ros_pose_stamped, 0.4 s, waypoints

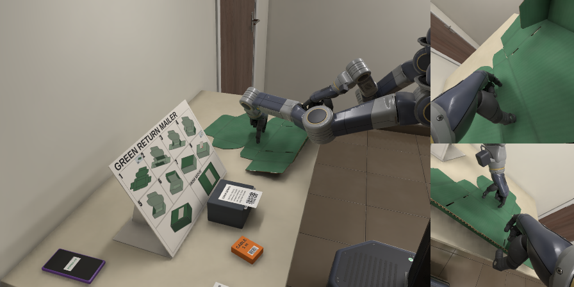R 426 -51 105, 2 1 -100, 100 2 2, 29, tips 16 16 107, 16 77 107, 6 44 74, -10 41 65, -21 39 59. L 629 24 16, 0 0 -100, -10 100 -1, 53, tips 18 0 125, 15 -91 125, 6 -44 73, -10 -41 65, -22 -40 59. Base. Camera 202 1236 742, 40 -76 -51, -89 -46 -2
right_pose: {position: {x: 0.4256, y: -0.0506, z: 0.1052}, orientation: {x: 0.701, y: 0.713, z: 0.012, w: 0.004}}
right_gripper: {position: 0.0289}
right_thumb: {thumb_x: 0.0159, thumb_y: 0.0165, thumb_z: 0.1069}
right_index: {index_x: 0.0162, index_y: 0.0772, index_z: 0.1074}
right_middle: {middle_x: 0.0061, middle_y: 0.0436, middle_z: 0.0742}
right_ring: {ring_x: -0.0102, ring_y: 0.0414, ring_z: 0.0646}
right_little: {little_x: -0.0213, little_y: 0.0393, little_z: 0.0593}
left_pose: {position: {x: 0.6290, y: 0.0237, z: 0.0164}, orientation: {x: -0.048, y: 0.999, z: -0.003, w: 0.002}}
left_gripper: {position: 0.0526}
left_thumb: {thumb_x: 0.0176, thumb_y: 0.0003, thumb_z: 0.1246}
left_index: {index_x: 0.0147, index_y: -0.0909, index_z: 0.1253}
left_middle: {middle_x: 0.0060, middle_y: -0.0437, middle_z: 0.0730}
left_ring: {ring_x: -0.0099, ring_y: -0.0409, ring_z: 0.0646}
left_little: {little_x: -0.0216, little_y: -0.0396, little_z: 0.0588}
base: {forward: 0.0000, left: 0.0000, turn_left: 0.000}

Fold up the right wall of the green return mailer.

right_pose: {position: {x: 0.4307, y: -0.1042, z: 0.1152}, orientation: {x: 0.605, y: 0.793, z: 0.065, w: 0.028}}
right_gripper: {position: 0.0296}
right_thumb: {thumb_x: 0.0158, thumb_y: 0.0165, thumb_z: 0.1068}
right_middle: {middle_x: 0.0061, middle_y: 0.0440, middle_z: 0.0736}
right_ring: {ring_x: -0.0101, ring_y: 0.0406, ring_z: 0.0653}
right_little: {little_x: -0.0207, little_y: 0.0392, little_z: 0.0587}
left_pose: {position: {x: 0.6284, y: 0.0271, z: 0.0005}, orientation: {x: -0.048, y: 0.999, z: -0.001, w: -0.001}}
left_gripper: {position: 0.0527}
left_thumb: {thumb_x: 0.0153, thumb_y: -0.0020, thumb_z: 0.1242}
left_index: {index_x: 0.0152, index_y: -0.0931, index_z: 0.1253}
left_middle: {middle_x: 0.0061, middle_y: -0.0438, middle_z: 0.0731}
left_ring: {ring_x: -0.0100, ring_y: -0.0409, ring_z: 0.0638}
left_little: {little_x: -0.0212, little_y: -0.0397, little_z: 0.0584}
base: {forward: 0.0000, left: -0.0005, turn_left: 0.000}
